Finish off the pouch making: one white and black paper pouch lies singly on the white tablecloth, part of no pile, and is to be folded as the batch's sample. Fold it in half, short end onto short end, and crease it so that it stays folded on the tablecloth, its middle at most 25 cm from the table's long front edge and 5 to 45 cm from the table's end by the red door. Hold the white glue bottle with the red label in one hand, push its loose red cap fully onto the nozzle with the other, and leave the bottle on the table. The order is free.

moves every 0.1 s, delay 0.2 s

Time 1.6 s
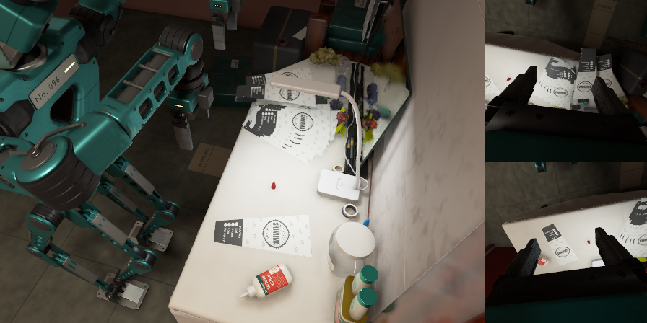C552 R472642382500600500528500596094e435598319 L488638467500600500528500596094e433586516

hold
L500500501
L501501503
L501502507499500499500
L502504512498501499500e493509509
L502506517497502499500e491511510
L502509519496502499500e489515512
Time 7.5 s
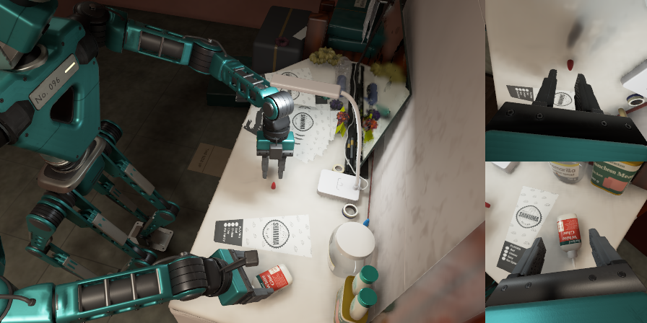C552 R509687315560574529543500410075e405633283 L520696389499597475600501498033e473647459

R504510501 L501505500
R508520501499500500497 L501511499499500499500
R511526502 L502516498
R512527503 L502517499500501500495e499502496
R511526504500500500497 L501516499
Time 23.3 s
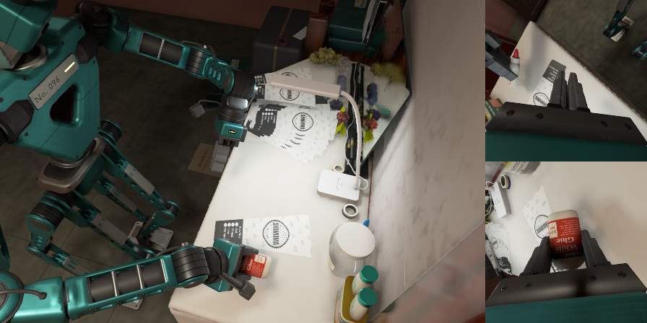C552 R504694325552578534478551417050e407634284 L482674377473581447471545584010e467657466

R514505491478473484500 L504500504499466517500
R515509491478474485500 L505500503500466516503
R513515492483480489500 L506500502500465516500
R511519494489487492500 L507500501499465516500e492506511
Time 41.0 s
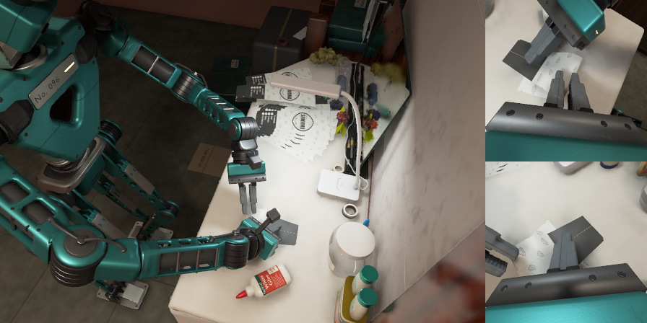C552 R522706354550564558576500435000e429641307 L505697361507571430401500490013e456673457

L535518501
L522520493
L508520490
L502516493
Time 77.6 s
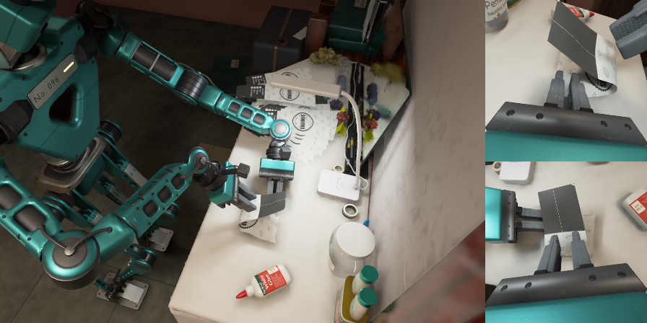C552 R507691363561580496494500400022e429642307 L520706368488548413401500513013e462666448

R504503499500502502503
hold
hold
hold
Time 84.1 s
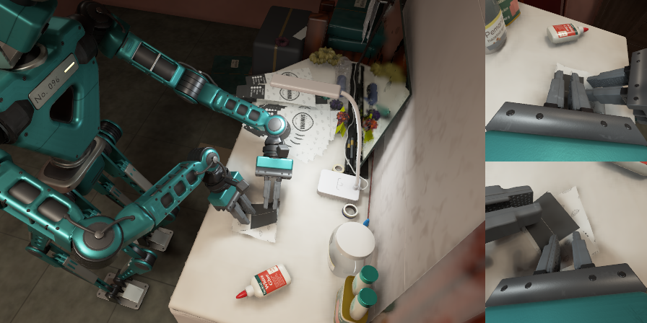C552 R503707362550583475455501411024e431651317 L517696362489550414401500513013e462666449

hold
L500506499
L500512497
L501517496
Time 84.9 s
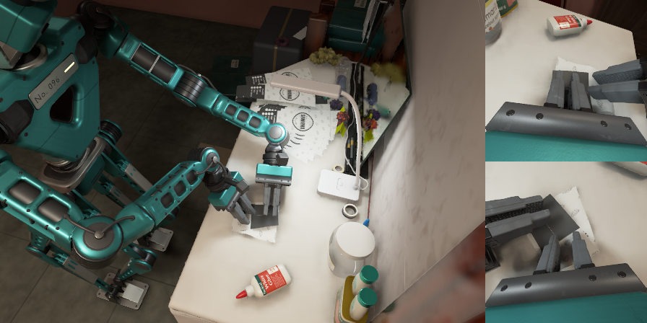C552 R503707362550583475455501411024e431651317 L517703360489550414401500513013e461667446

R498506500500499502500 L501507500
R499502500500497502500
R498499500500495502505 L501507500
R495498502500490502500
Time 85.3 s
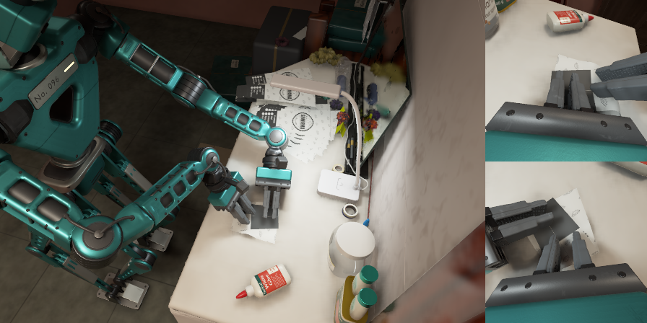C552 R503706362550583476455501410024e431651317 L517706360489549414401500513013e461666444

R491498503500486501510
R488500505500485501500
R487504506501485502500
R490509504501488502500
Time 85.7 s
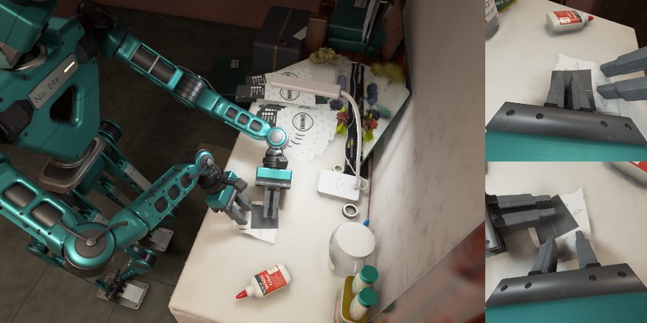C552 R501705362553583483470500405033e430649313 L517706360488549414401500513013e461666444

R494512502500493501500 L500507500502499500500
R498511500500496501500
R498511500
hold
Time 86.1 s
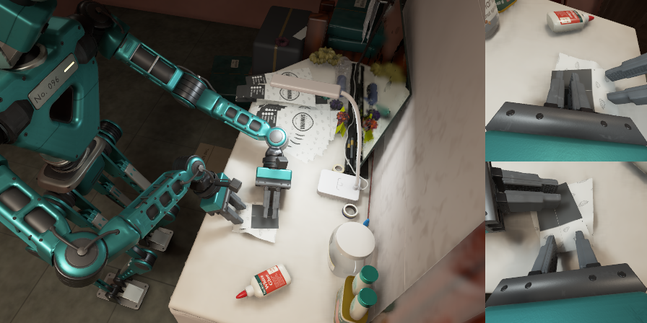C552 R498707363555583491483500401033e427650309 L517706360489550414401500513013e461666444

R498509500
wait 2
R498505500
R498501500
R498493499
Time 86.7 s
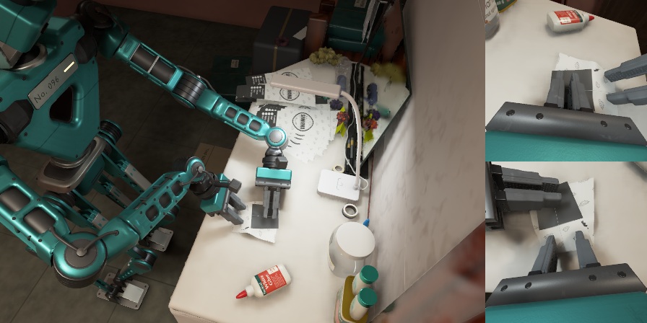C552 R498707363555583492484500401033e426650308 L517706360489550414401500512013e461666444

R498484498
R498475496500499500500 L500506500
R496472493500498500503 L500504501
R490473486500496500500 L500500501
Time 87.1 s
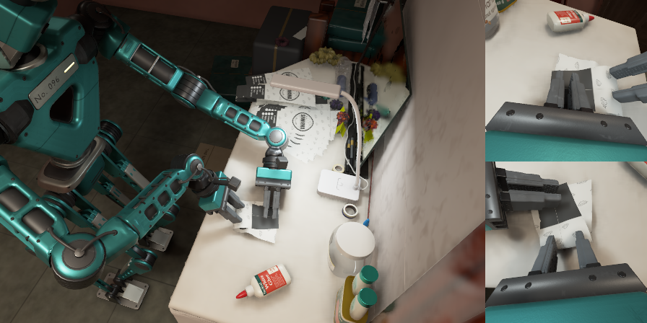C552 R497703363554584492485500401033e427648307 L517706360489550414401500513013e461666444

R485475480500494499500 L500495501
R481476477500492499500 L501487503
R481478477500492499504 L501481506
R484483480500493498500 L501478510
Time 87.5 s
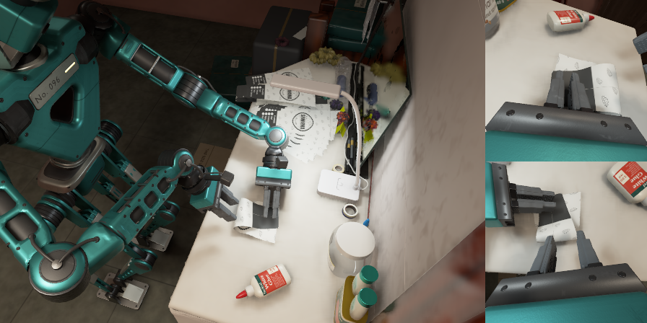C552 R492691357555583495491500400036e422642298 L517705360489550414401499512013e461667445

R489488486500495499500 L501477515500500500507
R494494493500497500500 L501477523
L500478529500500500513
L500479532e501499530
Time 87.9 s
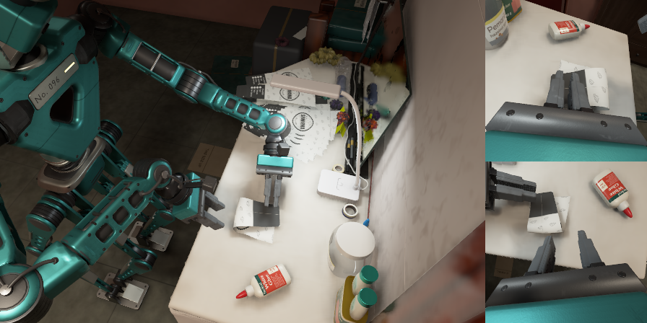C552 R485683349557582501501500400040e412636288 L518696365490551415401500512014e461667452

L500481532499501500503e500497528
L500485527
L501490519
R500501499 L500495509
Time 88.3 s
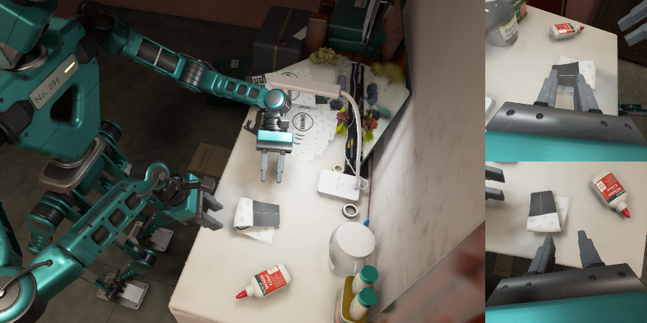C552 R485683348557582502502500400040e411636287 L518686379490551414401500512030e461667464

hold
L500500500
R500500500
hold
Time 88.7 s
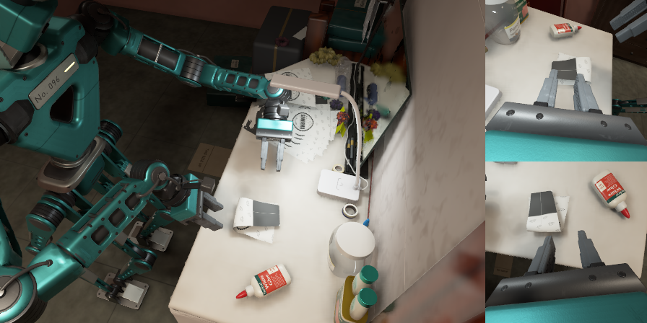C552 R485683348557582502502500400040e411636287 L518683384489550414401500512030e461667468

hold
R500499501 L500499499
R499498501
hold
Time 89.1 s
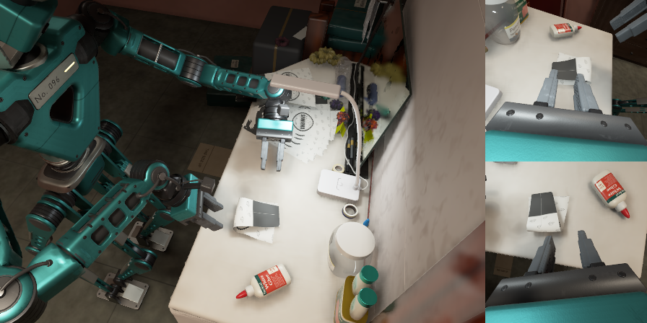C552 R485683348557582502502500400040e411636287 L518683384489550414401500513030e461666468

hold
hold
hold
hold
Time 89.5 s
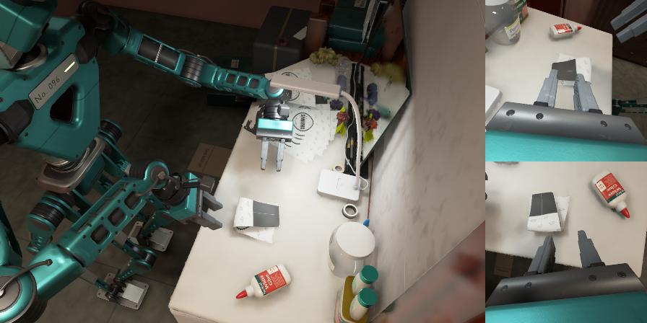C552 R485682348557582502502500400040e411636287 L518683384489550414401500513030e461666468

hold
hold
hold
hold
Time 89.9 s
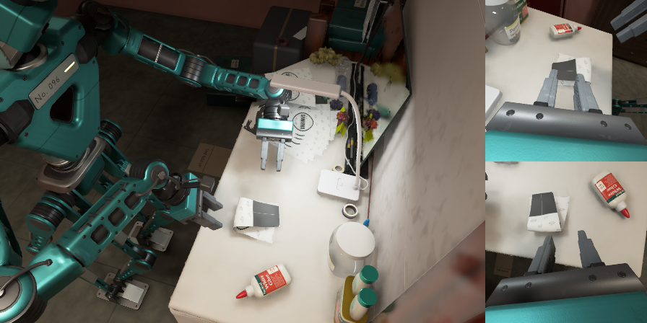C552 R485682348557582502502500400040e411636287 L518683384489550414401500513030e461666468

hold
hold
hold
hold
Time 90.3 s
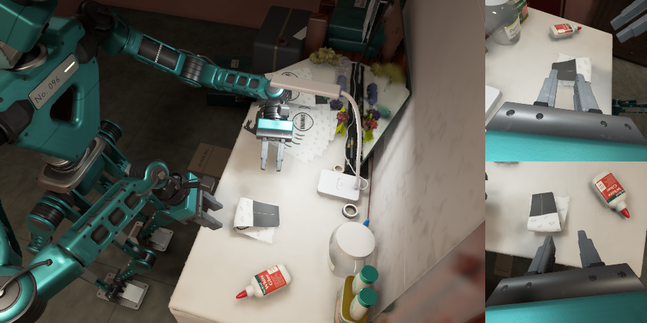C552 R485682348557582502502500400040e411636287 L518683384489550414401500513030e461666468

done
